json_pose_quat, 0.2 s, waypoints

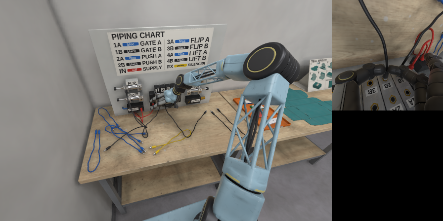R 820 -33 100, 36 38 -85, -5 92 39, 3, tips 0 -17 157, 30 97 175, 0 10 159, -30 100 175. Base. Head -16 40. Camera 22 179 750, 74 -21 -64, -28 -96 0
{"arm": {"position": [0.820, -0.033, 0.100], "rotation": [0.184, 0.013, 0.963, 0.199], "gripper": 0.003, "thumb": [0.000, -0.017, 0.157], "index": [0.030, 0.097, 0.175], "middle": [0.000, 0.010, 0.159], "ring": [-0.030, 0.100, 0.175]}, "base": [0.000, 0.000, 0.000], "head": [-0.281, 0.698]}

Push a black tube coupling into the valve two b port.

{"arm": {"position": [0.823, -0.033, 0.103], "rotation": [0.184, 0.012, 0.963, 0.199], "gripper": 0.000, "thumb": [0.000, 0.000, 0.147], "index": [0.030, 0.094, 0.177], "middle": [0.000, -0.016, 0.141], "ring": [-0.030, 0.099, 0.175]}}
